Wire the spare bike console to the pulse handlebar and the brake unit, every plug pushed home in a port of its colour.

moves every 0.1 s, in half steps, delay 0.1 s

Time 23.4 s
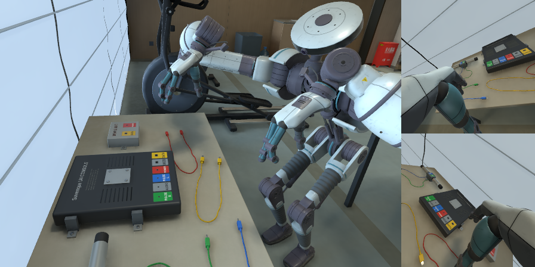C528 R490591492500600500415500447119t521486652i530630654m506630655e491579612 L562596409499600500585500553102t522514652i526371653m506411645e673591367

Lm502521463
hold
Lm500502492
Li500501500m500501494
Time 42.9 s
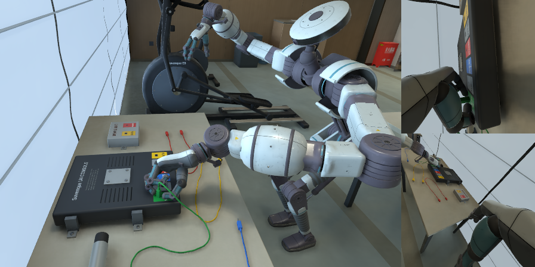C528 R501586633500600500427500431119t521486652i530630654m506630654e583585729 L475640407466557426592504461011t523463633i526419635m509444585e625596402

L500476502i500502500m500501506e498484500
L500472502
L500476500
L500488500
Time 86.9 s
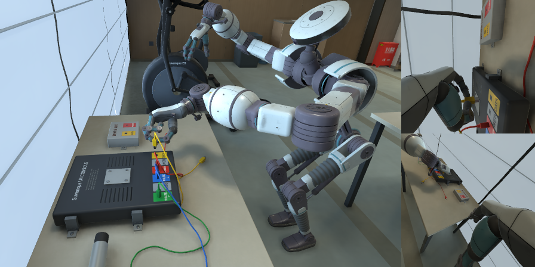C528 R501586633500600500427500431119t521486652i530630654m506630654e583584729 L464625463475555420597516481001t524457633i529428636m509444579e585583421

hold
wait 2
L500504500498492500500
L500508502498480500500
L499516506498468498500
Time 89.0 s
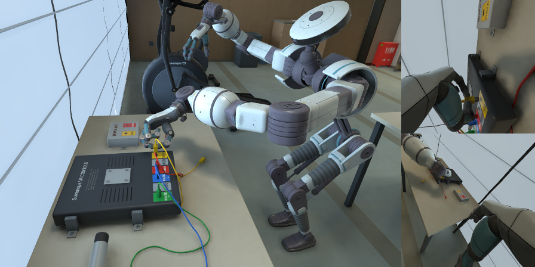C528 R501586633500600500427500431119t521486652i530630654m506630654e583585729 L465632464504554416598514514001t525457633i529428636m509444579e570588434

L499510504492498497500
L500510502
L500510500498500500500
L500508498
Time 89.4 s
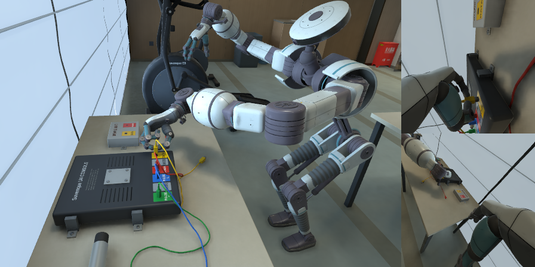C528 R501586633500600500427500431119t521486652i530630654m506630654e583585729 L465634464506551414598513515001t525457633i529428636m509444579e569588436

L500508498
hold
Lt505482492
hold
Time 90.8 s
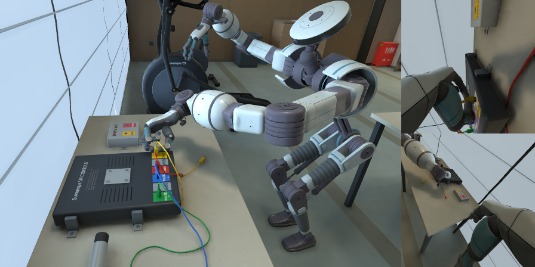C528 R502586633500600500427500431119t521486652i530630654m506630654e583585729 L465636464506551414598513515002t527458634i527428635m509444579e569590436

L501528496
L500520498
hold
L500508498
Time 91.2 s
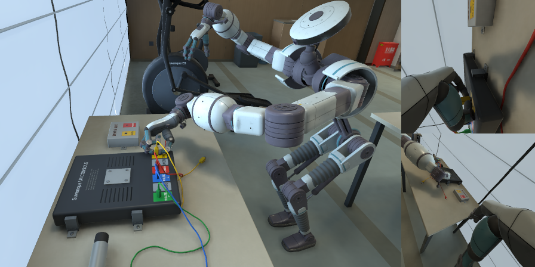C528 R502586633500600500427500431119t521486652i530630654m506630654e583585729 L465639464506551414598513515001t527458633i527428636m509444579e569590436

L500502500t503482492i504517490
L500500500t501494498i501506497
Lt500501500i500499500
hold
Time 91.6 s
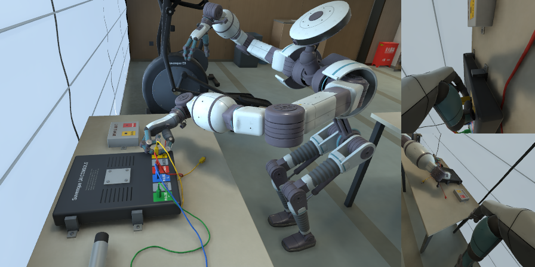C528 R501586633500600500427500431119t521486652i530630654m506630654e583585729 L465639464506551414598513515002t527458634i527428636m509444579e569590436

Lt500501500i500499500
Lt500501500i500499500
Lt501503500i500497500
Lt500508500i499492499m500501504
Lt498507499m500500507
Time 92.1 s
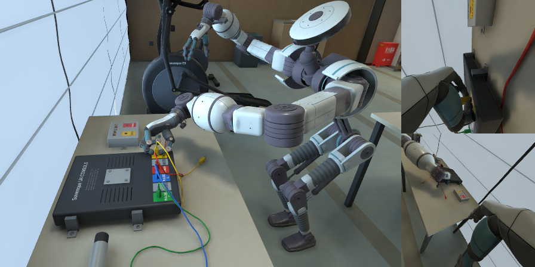C528 R501586633500600500427500431119t521486652i530630654m506630654e583585729 L465639464506551414598513515006t527461634i527424636m509444579e569590436

Lt497503500i499496500m500500507
L500498500t498499500m500500508
L500488500i500501500m500501506
L500476502m499501506
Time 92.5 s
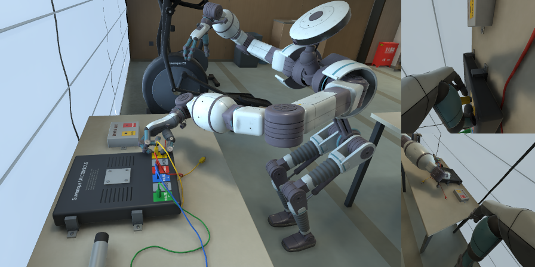C528 R501586633500600500427500431119t521486652i530630654m506630654e583585729 L465639464506551414598513515013t524465633i526419636m509445588e569590436

L500472502
L500478502m500500502
L500488500
hold
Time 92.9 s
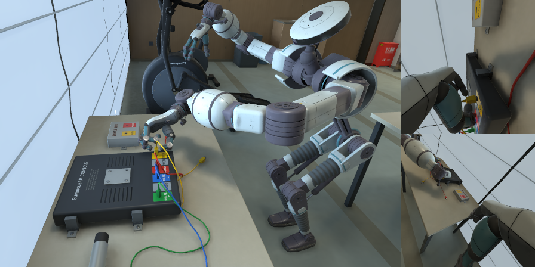C528 R501586633500600500427500431119t521486652i530630654m506630654e583585729 L465634464506551414598513515012t524465633i526419635m508446593e569588436

hold
hold
L499496496
L499490494
L497490490
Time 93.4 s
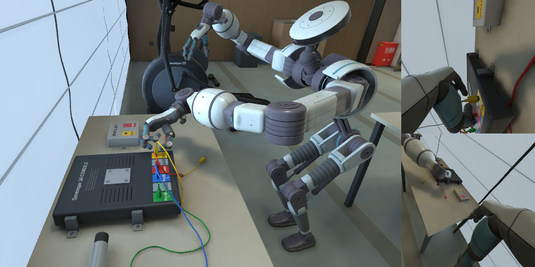C528 R501586633500600500427500431119t521486652i530630654m506630654e583585729 L465633463506550414598513515012t524464633i526419635m509446593e569588436

L499494492
L499498494
hold
Lt500499500i500502500
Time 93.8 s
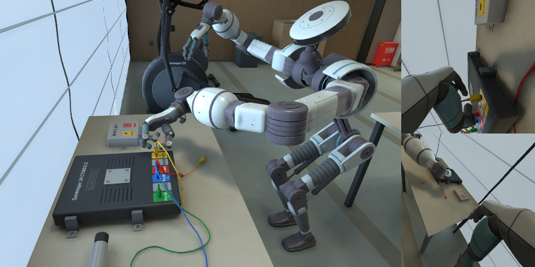C528 R501586633500600500427500431119t521486652i530630654m506630654e583585729 L465632462506551414598513515012t524464633i526419635m509446593e570588435

Lt500496500i501505500
hold
Li501505500
Lt500498500i501505500
Lt500498500i500505500
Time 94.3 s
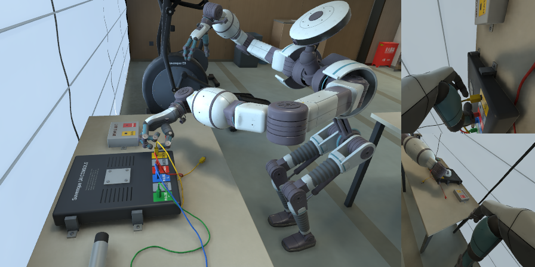C528 R501586633500600500427500431119t521486652i530630654m506630654e583585729 L465632462506551414598513515005t524461633i527425635m509446593e570588435

Lt500497500i500505500
Lt500496500i500505500
Lt500496500i501505500
Lt500496500i501505500
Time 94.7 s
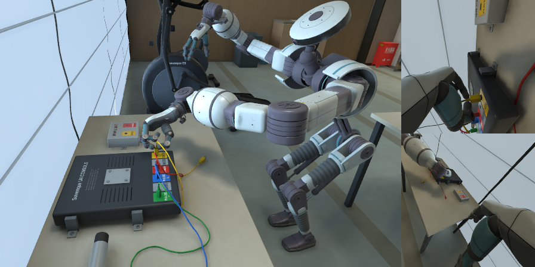C528 R501586633500600500427500431119t521486652i530630654m506630654e583585729 L465632462506551414598513515000t524458634i527430635m509446593e570588435

Lt500495500
Lt501495498i501504498m500500499
Lt501487493i502512492m500500496
Lt503480488i504520487
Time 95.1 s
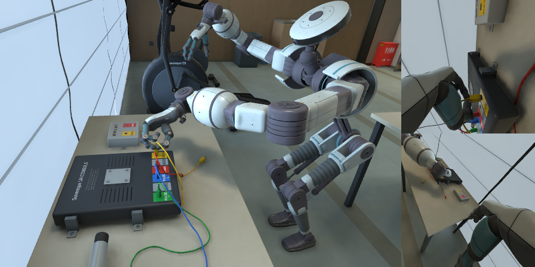C528 R501586633500600500427500431119t521486652i530630654m506630654e583585729 L465632462506551414598513515000t524455634i528434636m509446592e570588435

L500502500t503479488i504520487m500500496
L500508502m500500496e495498505
L499518504m500500496e495502505
L500528502t504477486i505522485m500500496e495508505
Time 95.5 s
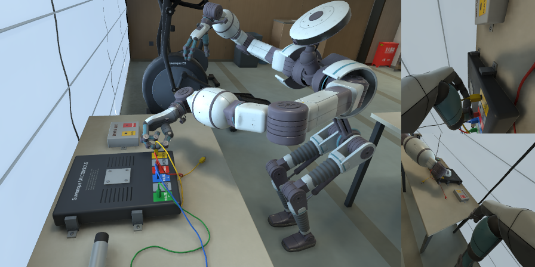C528 R502586633500600500427500431119t521486652i530630654m506630654e583584729 L465632462506551414598513515000t524453633i528435634m509445587e569587435

L500540500t504475484i505524483m500500496
L498542498t505473483i506525482m500500496
L498546498t505474483m500500496
L498548498
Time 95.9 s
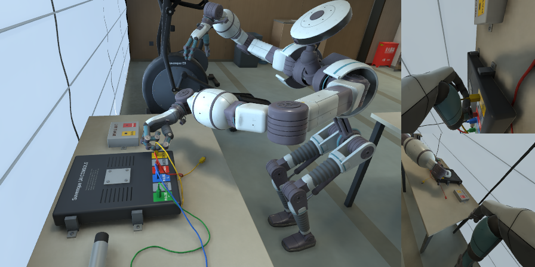C528 R502585633499600500427499431119t521486652i530630654m506630654e583584729 L465633462506551414598514515000t524452632i528435634m509445582e570589435

L498546500m500499498
hold
L498544502
L498532504
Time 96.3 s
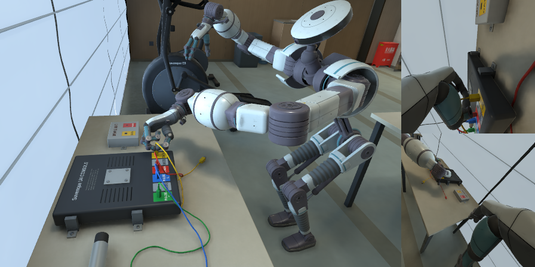C528 R503585633499600500427499431119t521486652i530630654m506630654e583584729 L465634462505552415598515515000t523452632i528435634m509444579e570589435

L498520504
L497512506
L497506508
hold
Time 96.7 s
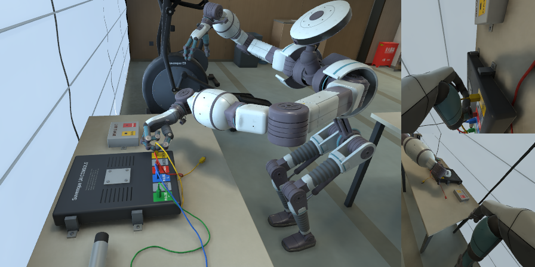C528 R502586633500600500427500431119t521486652i530630654m506630654e583584729 L465633462506552415598514515000t524452632i528435634m509444579e570588435

hold
hold
L498504504
L498502504t505475484
Lt504482490i504517489m500501503
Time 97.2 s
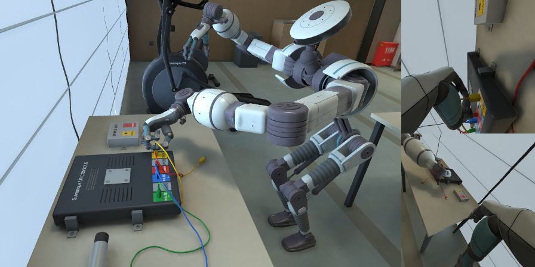C528 R502586633500600500427500431119t521486652i530630654m506630654e583584729 L465633462506551414598513515000t524452632i528435634m509444579e570588435

L499502506t501498497i500500497m500501508
Lt500510502i498487501m500500510
Lt501511502i498485501m500500510
Lt501512502i498486502
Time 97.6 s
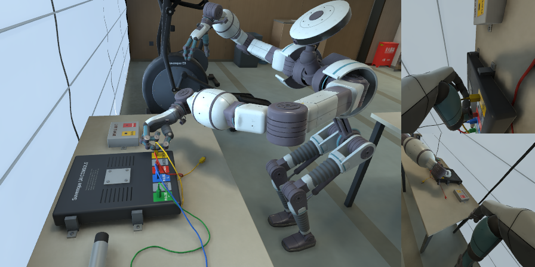C528 R501586633500600500427500431119t521486652i530630654m506630654e583584729 L465633462506551414598513515000t524456632i527428634m509445588e569588435

Lt500505501i499495501
Lt500501500
Lt500501500i500500499
L499498506i500499500e493492507
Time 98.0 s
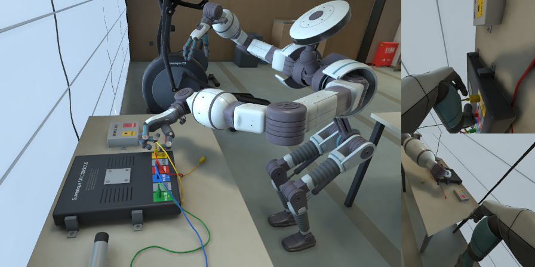C528 R501586633500600500427500431119t521486652i530630654m506630654e583584729 L465633463506551414598513515011t524464634i526419636m509446592e569588435

L498494516i500499500
L498482532502500500500
L499472542504500499500
L504464545510504497500
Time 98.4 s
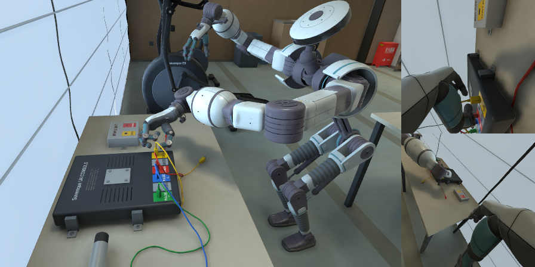C528 R501586633500600500427500431119t521486652i530630654m506630654e583584729 L465631467506551414598513515013t524465634i526419635m509446592e567586438

L513466542517506496500
L523472527527510493500e523488475
L531486512538514491500e544494453
L539498497546516488500
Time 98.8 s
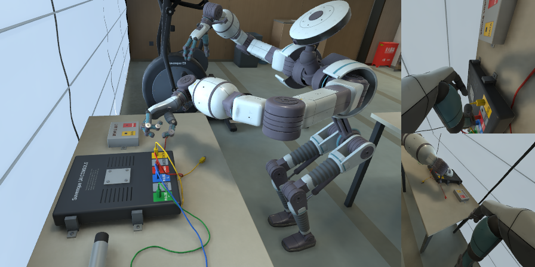C528 R501586633500600500427500431119t521486652i530630654m506630654e583584729 L468626475504562422599507511013t524465634i526419635m509446592e571584434

L544508490550518486500
L542514487552518487500
L542518487554518487500
L542522489554518487500e580524442
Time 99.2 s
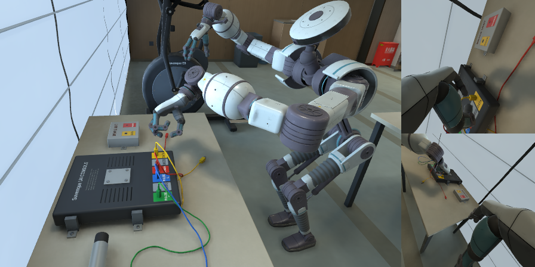C528 R501586633500600500427500431119t521486652i530630654m506630654e583585729 L475627474502582442600498500013t524465634i526419635m509446592e581587424

L544524488552518487500
L542524487552518487500
L542528487554518487500
L540528487554518487500
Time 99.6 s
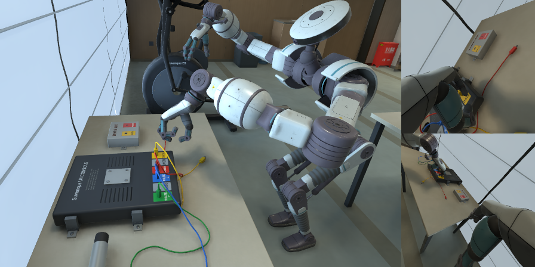C528 R502586633500600500427500431119t521486652i530630654m506630654e583584729 L484633474505597478598491483013t524465634i526419635m509446592e600594412

L540530485554518487500
L540532487554518487500
L540536487554518487500e557536479
L538540487552520487500e546536486
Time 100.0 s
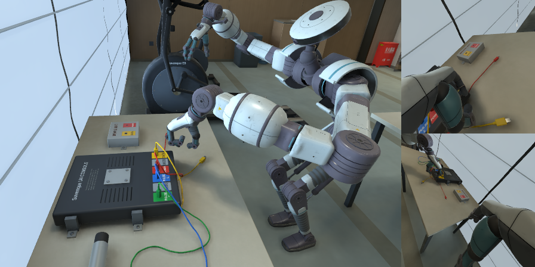C528 R501586633500600500427500431119t521486652i530630654m506630654e583584729 L492639473513598512594492468013t524465634i526419635m509446592e612601407

L538544487552518487500
L534542488548516488500
L529540492542514489500
L521530493531510492500
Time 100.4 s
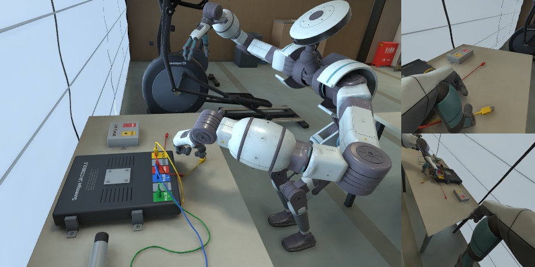C528 R501586633500600500427500431119t521486652i530630654m506630654e583584729 L500646472524588541589497454013t524465634i526419635m509446592e618610406

L515522496521506495500
L506510497510504497500
hold
L500500500
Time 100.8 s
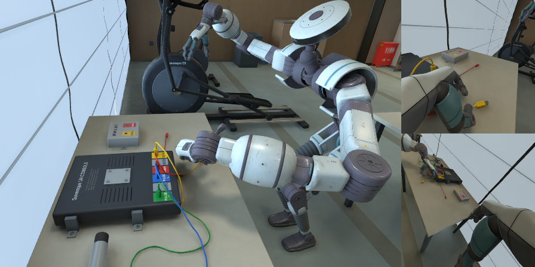C528 R501586633500600500427500431119t521486652i530630654m506630654e583584729 L503649472528582550587501450013t524465634i526419635m509446592e619613406

hold
hold
L505504509
L512508520498498498500
L520518533498496498500
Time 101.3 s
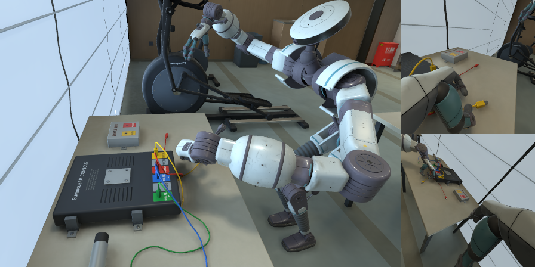C528 R501586633500600500427500431119t521486652i530630654m506630654e583584729 L503650472528582550587501450013t524465634i526419635m509446592e619613406

L525522538
L522530533500496500500e517502494
L515530524
L508524513
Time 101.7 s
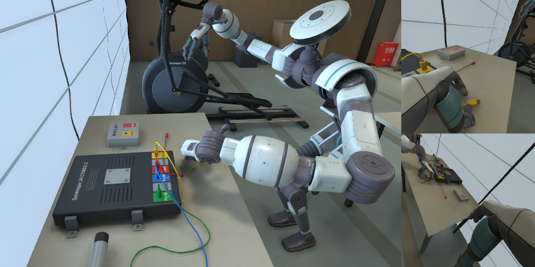C528 R502586633500600500427500431119t521486652i530630654m506630654e583585729 L507655480528582550588499453013t524465634i526419635m509446592e623614405

L503516506
hold
hold
hold
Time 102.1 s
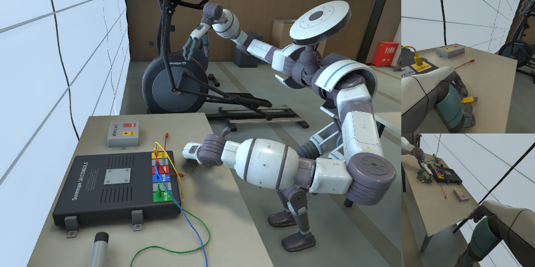C528 R501586633500600500427500431119t521486652i530630654m506630654e583585729 L508658481528582550588499453013t524465634i526419635m509446592e623614405

Lt500496500i500504500
Lt500495500i501505500
Li501505500
Li501505500
Li500505500
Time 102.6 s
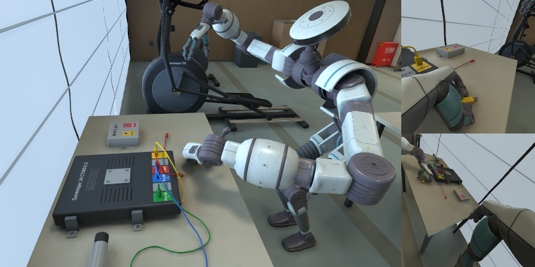C528 R501586633500600500427500431119t521486652i530630654m506630654e583585729 L508658481528582550588499453006t524461634i527424635m509446592e623614405

Lt500498499i500505500
Lt500497500i500502500
Lt500498498i500502498
Lt501493496i502507496m500500497
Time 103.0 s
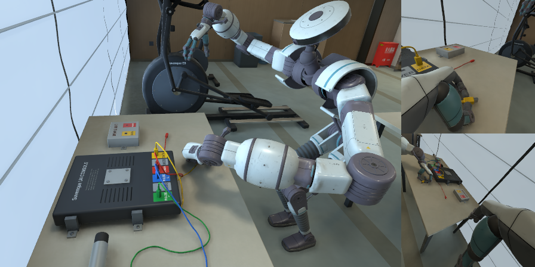C528 R501586633500600500427500431119t521486652i530630654m506630654e583585729 L508657481528582550588500453003t524460634i527427636m509446592e623614405

Lt501489494i502512494m500501496
L500498500t501488495i502512494
L500492500t501487495i502513494m500500496
L500478500m500500496
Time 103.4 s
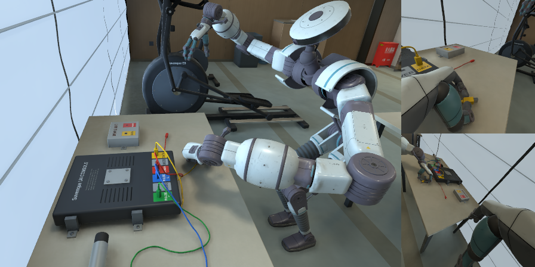C528 R501586633500600500427500431119t521486652i530630654m506630654e583585729 L508657481528582550588499453001t524459632i527428635m509446589e623614405

L500462500m500500496
L500454500t502487494i503513493m500500496
L500456500
L500470500m500500496
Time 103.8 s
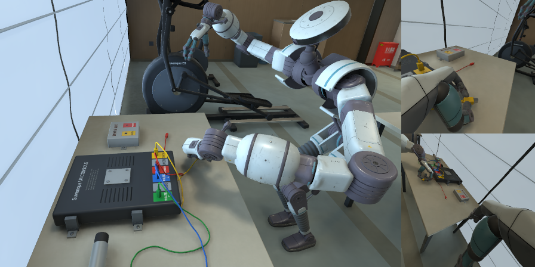C528 R501586633500600500427500431119t521486652i530630654m506630654e583585729 L508650481527582550588500453001t524458633i528429636m509446583e623612404

hold
L500496500
Lm500499498
hold
hold
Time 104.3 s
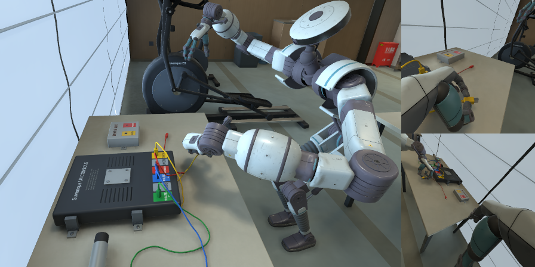C528 R501586633500600500427500431119t521486652i530630654m506630654e583585729 L508647481528582550588500453001t524458633i529429636m509445579e623611404

L491498505494498501500t503484492i502516490m500499500
L481496510488496502500t503483492i502517490m500499500e484482502
L463490517479492505500t503481491i503518489
L449486524471488508500
